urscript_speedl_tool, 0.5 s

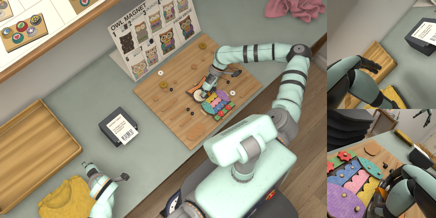R 227 1405 638, 9 98 -17, -74 -5 -67, 4, tips 15 27 90, 15 50 91, 6 36 57. L -210 1241 248, 1 100 0, 67 -1 -74, 81, tips 13 10 103, 18 -89 104, 3 -90 105. Base. Camera 1431, 2 93 38, 100 -2 0

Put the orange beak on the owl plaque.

speedl(in_tool([0.002, 0.000, -0.008, 0.00, 0.00, 0.00]), a=5) # right
rq_move(246) # right
set_thumb([0.000, 0.000, 0.000]) # right
set_index([0.000, 0.000, 0.000]) # right
set_middle([0.000, 0.000, 0.000]) # right
speedl(in_tool([0.000, 0.000, 0.000, 0.00, 0.00, 0.00]), a=5) # left
rq_move(0) # left
set_thumb([0.000, 0.000, 0.000]) # left
set_index([0.000, 0.000, 0.000]) # left
set_middle([0.000, 0.000, 0.000]) # left
set_base([0.000, 0.000, 0.000])
